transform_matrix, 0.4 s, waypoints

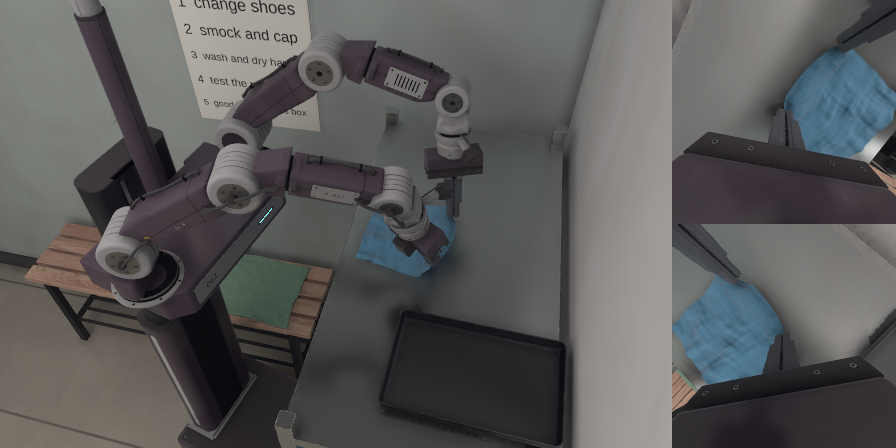R 557 100 48, 18 34 -92, 93 -37 4, 1. L 545 246 47, 13 -15 -98, -86 -51 -4, 2. Camera 791 -624 946, -37 59 -72, 88 47 -6
right matrix: 0.328 0.927 0.180 0.557 0.862 -0.372 0.345 0.100 0.387 0.042 -0.921 0.048; gripper: 0.001
left matrix: 0.498 -0.857 0.130 0.545 -0.845 -0.514 -0.146 0.246 0.192 -0.037 -0.981 0.047; gripper: 0.002

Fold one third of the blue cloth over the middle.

right matrix: 0.052 0.994 0.094 0.538 0.919 -0.085 0.385 0.099 0.391 0.066 -0.918 0.061; gripper: 0.000
left matrix: 0.231 -0.967 0.109 0.526 -0.955 -0.246 -0.168 0.243 0.189 -0.065 -0.980 0.059; gripper: 0.000
